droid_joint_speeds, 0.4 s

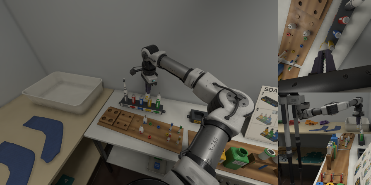R joints 40 99 -82 92 -81 97 -67, 775 65 994, 0 -1 -100, 86 52 0, 7. Torso joints 625. Base. Camera 253 16 1426, 75 15 -65, 19 -98 0

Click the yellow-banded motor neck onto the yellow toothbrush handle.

[-0.07, -0.04, -0.05, -0.26, -0.07, -0.04, -0.23, 1.00, 0.000, 0.000, 0.000, 0.000]
